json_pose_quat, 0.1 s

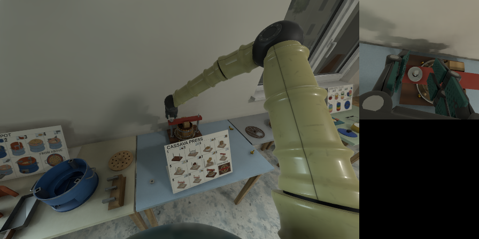R 885 -55 264, 60 0 -80, -1 -100 -1, 44. Base. Camera 137 -13 779, 79 -11 -60, -14 -99 0
{"arm": {"position": [0.885, -0.055, 0.264], "rotation": [0.002, -0.948, 0.008, -0.318], "gripper": 0.044}, "base": [0.000, 0.000, 0.000]}

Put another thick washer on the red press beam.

{"arm": {"position": [0.874, -0.056, 0.286], "rotation": [0.001, -0.948, 0.008, -0.317]}}
